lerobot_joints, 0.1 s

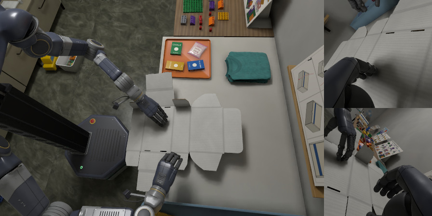R joints 42 59 -65 52 116 -67 -96, 618 -165 104, 32 42 -85, 10 88 47, 39, tips 15 21 124, 21 74 125, 4 75 125, -12 78 122, -28 80 109. L joints 52 37 -90 96 28 -45 1, 516 60 17, 27 -4 -96, -72 66 -23, 96, tips 15 15 122, 21 -105 125, 4 -106 125, -12 -107 122, -27 -101 104. Torso joints 528. Base. Camera 654 -251 901, -11 38 -92, 99 9 -8
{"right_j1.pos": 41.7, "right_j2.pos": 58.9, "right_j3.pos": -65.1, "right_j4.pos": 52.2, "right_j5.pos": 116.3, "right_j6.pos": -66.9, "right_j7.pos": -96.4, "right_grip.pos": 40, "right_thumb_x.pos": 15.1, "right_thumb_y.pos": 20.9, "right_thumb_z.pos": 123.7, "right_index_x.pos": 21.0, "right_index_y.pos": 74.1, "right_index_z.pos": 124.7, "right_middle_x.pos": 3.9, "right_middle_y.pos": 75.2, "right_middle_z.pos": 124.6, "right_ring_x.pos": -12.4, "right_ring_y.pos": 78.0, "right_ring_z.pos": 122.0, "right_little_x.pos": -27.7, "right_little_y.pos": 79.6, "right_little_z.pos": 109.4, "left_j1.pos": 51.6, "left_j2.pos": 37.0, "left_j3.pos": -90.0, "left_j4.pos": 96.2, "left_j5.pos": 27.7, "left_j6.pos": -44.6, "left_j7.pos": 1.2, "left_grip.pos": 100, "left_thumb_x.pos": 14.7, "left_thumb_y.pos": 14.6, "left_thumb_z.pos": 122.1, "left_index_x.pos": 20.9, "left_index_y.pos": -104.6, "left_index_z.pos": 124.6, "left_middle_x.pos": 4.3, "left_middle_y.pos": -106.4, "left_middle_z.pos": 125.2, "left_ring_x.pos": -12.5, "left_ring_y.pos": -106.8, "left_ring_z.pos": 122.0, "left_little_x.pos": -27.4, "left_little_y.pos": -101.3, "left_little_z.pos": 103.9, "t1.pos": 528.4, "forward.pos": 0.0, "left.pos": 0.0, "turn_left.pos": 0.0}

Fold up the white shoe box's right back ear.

{"right_j1.pos": 37.4, "right_j2.pos": 61.5, "right_j3.pos": -62.1, "right_j4.pos": 42.3, "right_j5.pos": 119.3, "right_j6.pos": -72.9, "right_j7.pos": -103.8, "right_grip.pos": 46, "right_thumb_x.pos": 14.7, "right_thumb_y.pos": 17.1, "right_thumb_z.pos": 124.1, "right_index_x.pos": 21.0, "right_index_y.pos": 76.7, "right_index_z.pos": 124.9, "right_middle_x.pos": 3.9, "right_middle_y.pos": 76.5, "right_middle_z.pos": 125.0, "right_ring_x.pos": -12.5, "right_ring_y.pos": 78.7, "right_ring_z.pos": 122.0, "right_little_x.pos": -27.7, "right_little_y.pos": 79.6, "right_little_z.pos": 109.4, "left_j1.pos": 52.0, "left_j2.pos": 36.3, "left_j3.pos": -90.7, "left_j4.pos": 94.2, "left_j5.pos": 28.1, "left_j6.pos": -42.1, "left_j7.pos": 0.3, "left_grip.pos": 94, "left_thumb_x.pos": 18.8, "left_thumb_y.pos": 1.3, "left_thumb_z.pos": 125.8, "left_index_x.pos": 21.0, "left_index_y.pos": -105.4, "left_index_z.pos": 124.1, "left_middle_x.pos": 3.7, "left_middle_y.pos": -107.0, "left_middle_z.pos": 125.7, "left_ring_x.pos": -12.4, "left_ring_y.pos": -107.0, "left_ring_z.pos": 122.0, "left_little_x.pos": -28.2, "left_little_y.pos": -104.2, "left_little_z.pos": 102.0, "t1.pos": 527.5, "forward.pos": -0.1, "left.pos": 0.0, "turn_left.pos": 0.0}
